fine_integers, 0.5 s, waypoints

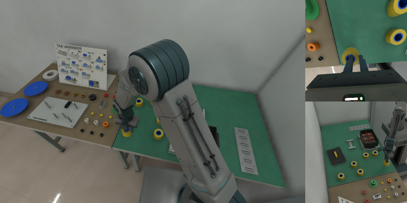R 347 350 893, 0 1 -100, -6 -100 -1, 18. Base. Camera 0 164 1570, 64 11 -76, 17 -99 0
34726,34992,89262,-31332,983,-22,1808,0,0,0

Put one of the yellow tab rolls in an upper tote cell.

35533,22355,94167,-31399,972,-49,1676,6,3,-4
